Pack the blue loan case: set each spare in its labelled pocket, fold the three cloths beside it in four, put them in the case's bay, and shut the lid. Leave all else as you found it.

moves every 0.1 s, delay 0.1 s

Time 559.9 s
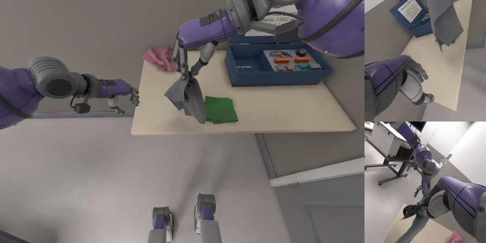C559 R503558319476597500403476499000t516536626i523551626m504552627r488547621e601532286 L452602325501600500430501429041t515481624i521425626m504425625r488425622e381542255 E500560

B472521500
B478516500
B487510501
hold
hold
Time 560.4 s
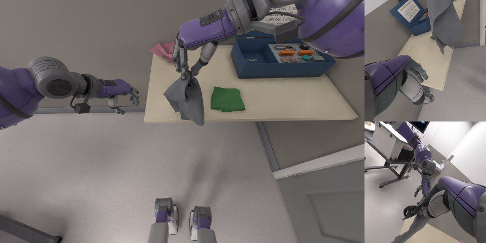C559 R503558319476597500403476499000t516536626i523551626m504552627r488547621e602532288 L452601325501600500430501429041t515481624i521425626m504425625r488425622e382542257 E500560

hold
hold
hold
hold
hold
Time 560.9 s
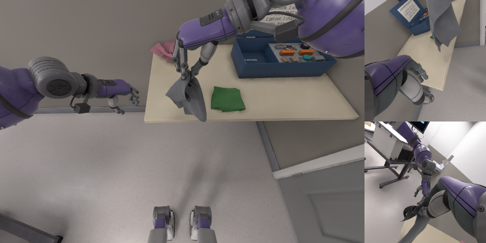C559 R503558319476597500403476499000t516536626i523551626m504552627r488547621e602532287 L452602325500600500430500429041t515481624i521425626m504425625r488425622e382542256 E500560

hold
hold
hold
hold
hold
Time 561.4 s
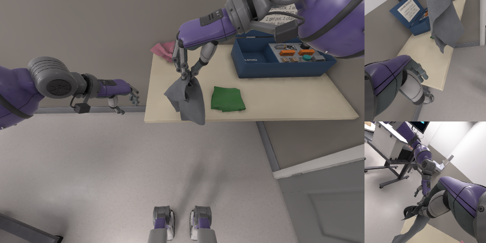C559 R503558319476597500403476499000t516536626i523551626m504552627r488547621e602532287 L452602324500600500430500429041t515481624i521425626m504425625r488425622e382542256 E500560

hold
hold
hold
hold
hold
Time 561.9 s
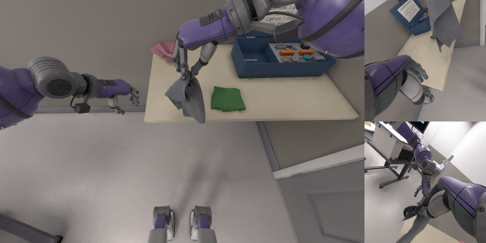C559 R503558319476597500403476499000t516536626i523551626m504552627r488547621e602532287 L452602324500600500430500429041t515481624i521425626m504425625r488425622e382542256 E500560

hold
R500501500
R500507499500500499500
R501514498500500498500
R501522498500500497500
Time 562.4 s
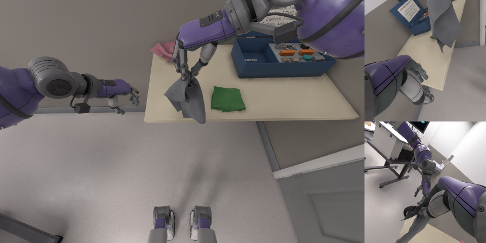C559 R503560318477597500403477499000t516536626i523551626m504552627r488547621e602533287 L452602324500600500430500429041t515481624i521425626m504425625r488425622e382542256 E500560

R501528498500500497500
R501533498500500496500
R502535498500501495500
R502535499500501495500e499508499
R502534499500500496500e498507500
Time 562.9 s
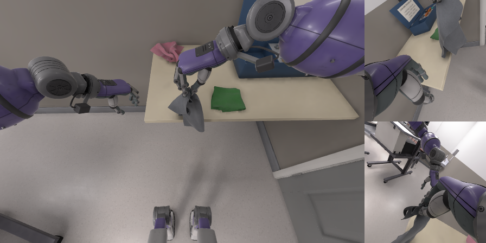C559 R504577317484599500401484500000t516536626i523551626m504552627r488547621e601538287 L452602324500600500430500429041t515481624i521425626m504425625r488425622e382541256 E500560

R503534500500500496500
R503535501500500495500
R503535505500500495500
R503536509500500494500
R503535514500500494500
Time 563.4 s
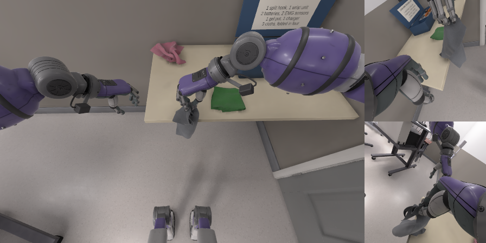C559 R506596319493600499400493500000t516536626i523551626m504552627r488547621e598545288 L452602325500600500430500429041t515481624i521425626m504425625r488425622e382542256 E500560

R503530518501500495500
R502523521501501496500
R501515522e487502509
R500511526500501499500
R499508531500501499500
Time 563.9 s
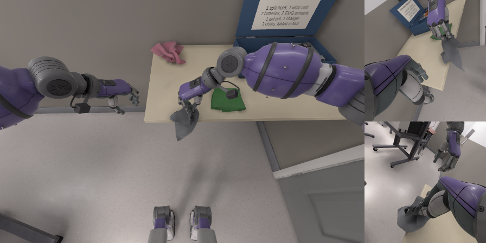C559 R507608329499600500400499501000t516536626i523551626m504551627r488547621e591548292 L452602324500600500430500429041t515481624i521425626m504425625r488425622e382542256 E500560

R498506533500502500500
R498504533
R498503528501501500500
R498501522
R499500511
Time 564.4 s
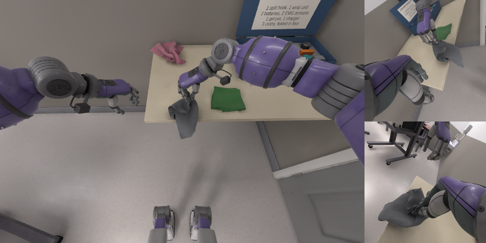C559 R506611345500600499400500503000t516536626i523551626m504551627r488547621e580550297 L452602324500600500430500429041t515481624i521425626m504425625r488425622e382542256 E500560

R500500504
hold
hold
hold
hold
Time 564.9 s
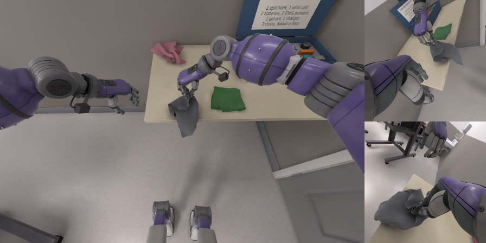C559 R506611347500600500400500503000t516536626i523551626m504551627r488547621e580550297 L452602324500600500430500429041t515481624i521425626m504425625r488425622e382542256 E500560

B506501500
B519502499
B535505499
B548507499
B554508498
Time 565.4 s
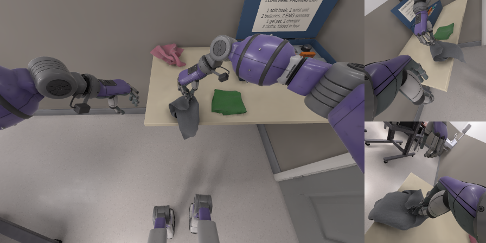C559 R506611348500600501400500503000t516536626i523551626m504551627r488547621e579550301 L452601325500600501430501429041t515481624i521425626m504425625r488425622e381542260 E500560

B552507498
B543506499
R500498498 B531504499
B514502499
hold
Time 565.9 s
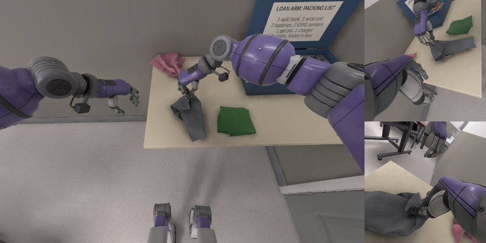C560 R506611347500600500400500503000t516536626i523551626m504551627r488547621e580550296 L452602324500600500430500429041t515481624i521425626m504425625r488425622e382541255 E500560

hold
hold
hold
hold
hold
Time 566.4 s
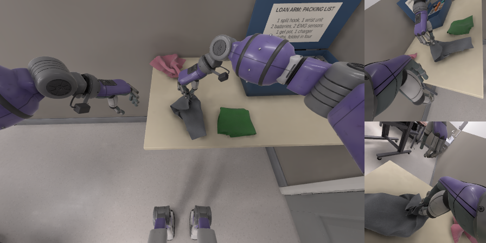C559 R506611347500600500400500503000t516536626i523551626m504551627r488547621e580550297 L452602324500600500430500429041t515481624i521425626m504425625r488425622e382542256 E500560

hold
R500503503500502500500
R499506506500503500500
R498509508500505500500
R498510510500507500500
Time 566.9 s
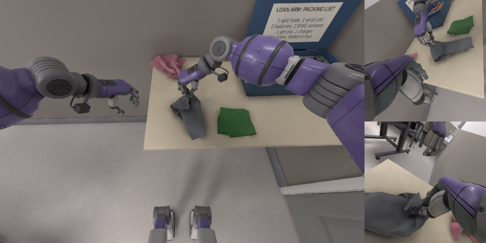C559 R506613349500600500400500506000t516536626i523551626m504551627r488547621e578551297 L452602324500600500430500429041t515481624i521425626m504425625r488425622e382542256 E500560

R498512513500508500500
R497513514500508500500
R497513513500508500500
R497511511501507500500
R499509510501506500500
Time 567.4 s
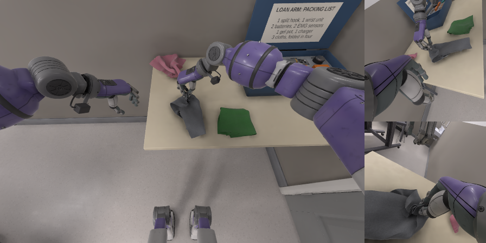C559 R505619356500600500402500520000t516536626i523551626m504552627r488547621e573554298 L452602324500600500430500429041t515481624i521425626m504425625r488425622e382542256 E500560

R499507507500504500500
hold
hold
R500500500
hold
R500500501t501523492m500492496r500501500
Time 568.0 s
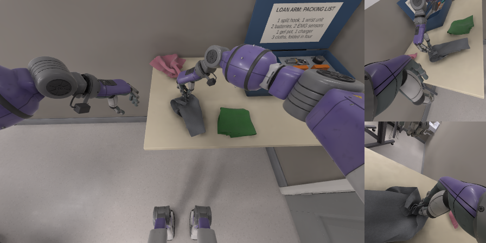C559 R504621358500600500403500525000t516536626i523551626m504552627r488547621e571555298 L452602324500600500430500429041t515481624i521425626m504425625r488425622e382542256 E500560

R499498502500502500500t500514495i498496498m500499498r499507501
R499495502500504500500t499497498i499512501m500513499r499516501
R500491502500504500500t499484499i500521500m500519501r499527502
R501489501500504500500t499481499i499521499m500516499r500519500
R501488500500504500500i499515499m500513499r501509499
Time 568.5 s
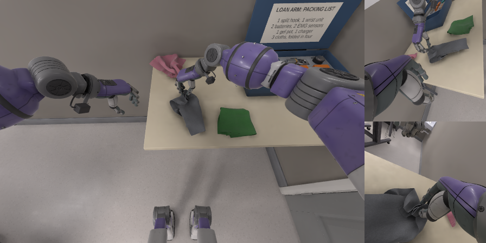C559 R504618359500600500405500530028t515525625i522568626m504568626r487570623e573553298 L452602324500600500430500429041t515481624i521425626m504425625r488425622e382542256 E500560

R501487499500504500500t500494500r501504499
R501486498500504500500m500504500e509489501
R502485497500504500500
R502487496500503500500
R502488495500503500500
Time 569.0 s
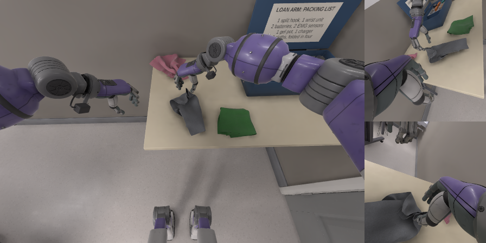C559 R505611358500600500407500537040t515519625i521574626m504574625r488574622e578549298 L452602324500600500430500429041t515481624i521425626m504425625r488425622e382542256 E500560

R501490495500503500500
R501493496500502500500
R501496498
hold
hold
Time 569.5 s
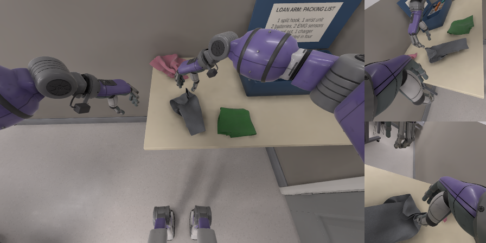C559 R505608356500600500408500540040t515519625i521574626m504574625r488574622e581547298 L452602324500600500430500429041t515481624i521425626m504425625r488425622e382542256 E500560

hold
R502500496500503500500
R505500492500507500500
R509500488500510500500
R511499484500513500500
R512499481500515500500
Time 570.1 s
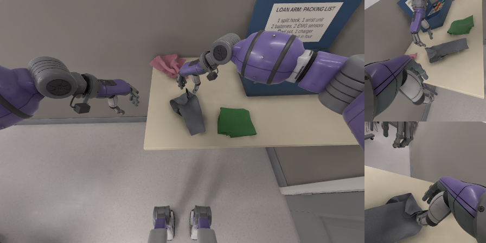C559 R508608352500600500413500550040t515519625i521574626m504574625r488574622e587545295 L452602324500600500430500429041t515481624i521425626m504425625r488425622e382542256 E500560

R513499480500516500500e521495488
R513500480499516500500e519497488
R513499480499516500500
R513500479499516500500
R513499480500516500500
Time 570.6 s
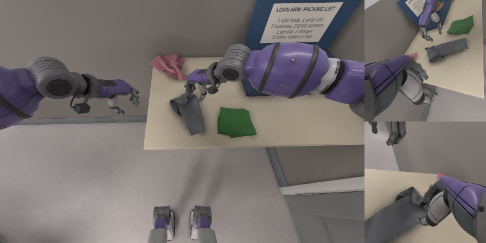C559 R515607342500600500432500573040t515519625i521574626m504574625r488574622e598545288 L452602324500600500430500429041t515481624i521425626m504425625r488425622e382542256 E500560

R513499480500516500500
R513499480500517500500
R512499481500516500500
R511499483500514500500
R509499487499511500500
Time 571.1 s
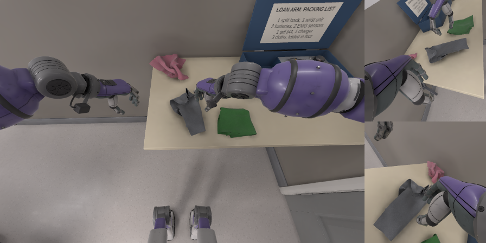C559 R522606331500600501456499590040t515519625i521574626m504574625r488574622e604549281 L452601324500600500430500429041t515481624i521425626m504425625r488425622e382542256 E500560

R506500490499508500500
R503500495500504500500
R501501498
hold
hold
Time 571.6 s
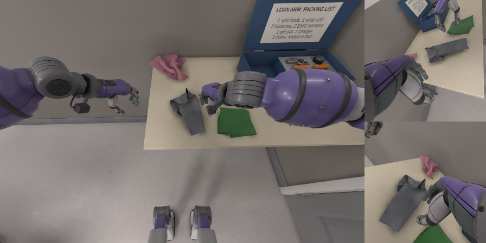C559 R524606328500600500465499594040t515519625i521574626m504574625r488574622e605549279 L452602324500600500430500429041t515481624i521425626m504425625r488425622e382542256 E500560

hold
hold
R495502497501502500500t500504499i500498499r500499500
R490504493502505500500t501508499i500495499m500498500e492506506
R485507489503508501500t500503500i500498500m500499500
R483509488504511501500t500505500i500497500m500499500
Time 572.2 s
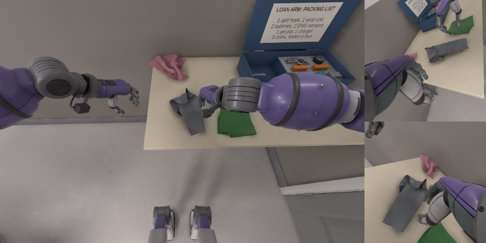C559 R521608325499600503471497596032t516524624i521571625m504573625r488573622e602552281 L452601324500600500430500429041t515481624i521425626m504425625r488425622e382542256 E500560

R483514487505512501500t499497500i500501500m500499500
R484517488506513501500t500497500
R487520490506513501500
R490521493505512501500
R494524496503508500500e485517498
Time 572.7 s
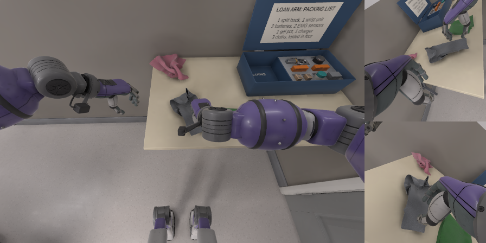C559 R513617320499599513494487599035t515522624i521572625m504572625r488573622e591566282 L452601324500600500430500429041t515481624i521425626m504425625r488425622e382541256 E500560

R496524497501504500500
R498521499500502500500
R499517499500502500500
R500510500
hold
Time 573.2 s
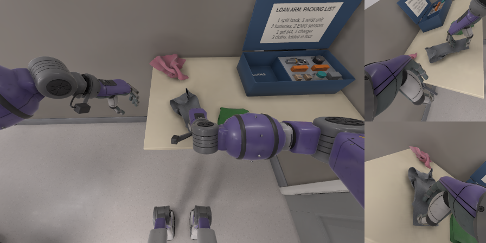C559 R512627319500599514499486599035t515521624i521572625m504572625r488573622e587571280 L452602324500600500430500429041t515481624i521425626m504425625r488425622e382542256 E500560

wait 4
R501501500
hold
R500502500
hold
R500502500
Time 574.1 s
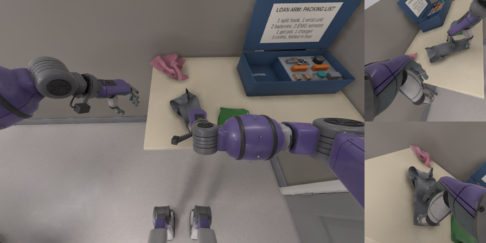C559 R512628319500599514499486599035t515521624i521572625m504572625r488573622e587571280 L452602325500600500430500429041t515481624i521425626m504425625r488425622e382542256 E500560

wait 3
R498501497
R497502493
R496502490
R497501490t500498501
R496501490
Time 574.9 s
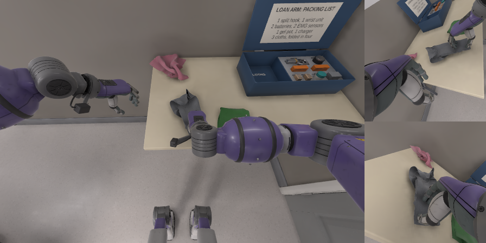C559 R511628316500599514499486599034t515523624i521572625m504572625r488573622e586573279 L452602324500600500430500429041t515481624i521425626m504425625r488425622e382542256 E500560

R496502490t500497501
R496502489
R497502489
R497502490t500496500
R497502490
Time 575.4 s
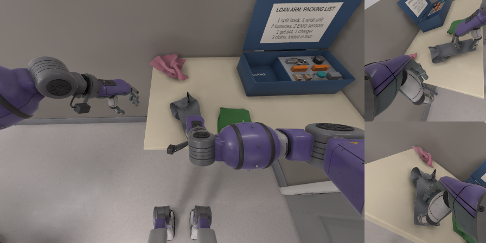C559 R509628311500599514500486599034t515523624i521572625m504572625r488573622e585575278 L452602324500600500430500429041t515481624i521425626m504425625r488425622e382542256 E500560

R498502494t500495500
R499502497t500495501
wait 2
Rt501496501
hold
R500500500t501499500m500499500r500497500
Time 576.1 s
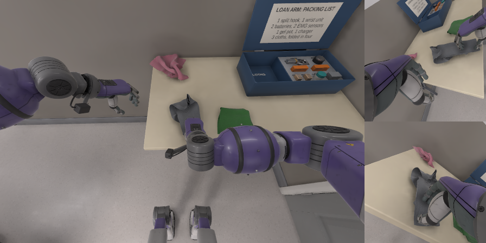C559 R508627309500599514499486599035t515522625i521572625m504572625r488573622e584576278 L452602324500600500430500429041t515481624i521425626m504425625r488425622e382542256 E500560

R500500499t501502500r500494500
R500499498499500500500t501509498i500496499m500498499
R499498497498500500500t501516496i499493499m500497499
R499496498497499500500t501517496i499491499m500496499r500498500
R499497497496499500500m500496499
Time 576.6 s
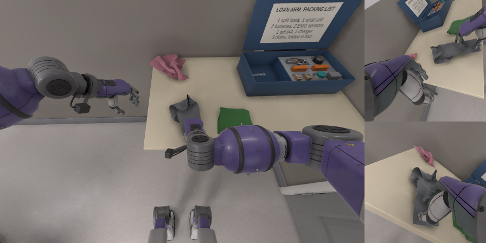C559 R508627308500599511499489599017t516535622i521566624m504569624r488567622e585575278 L452602324500600500430500429041t515481624i521425626m504425625r488425622e382542256 E500560

R500499498497500500500t499491503i500504501m500502501r500502500
R500500499t499486503i501505501m500501501
Rt499487503
hold
hold
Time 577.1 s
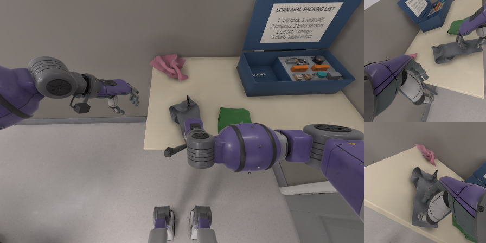C559 R508626308500600508499492600028t515525624i521568625m504569625r488569622e585575278 L452602324500600500430500429041t515481624i521425626m504425625r488425622e382542256 E500560

R500501500
R500503500
R500504500
R500503500
R500503500
R500503500
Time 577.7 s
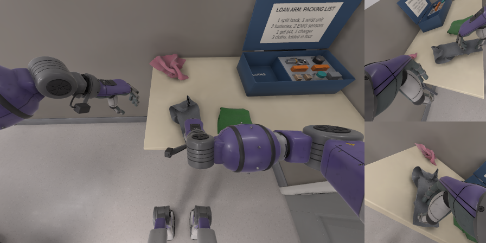C559 R508628308500600508499492600029t515525624i521568625m504569625r488569622e584576278 L452602324500600500430500429041t515481624i521425626m504425625r488425622e382542256 E500560

hold
R500502500
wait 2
Rt500505500i500497500m500496500r500495500
Rr500494500
R500503500t500505500i500496500m500496500r500494500
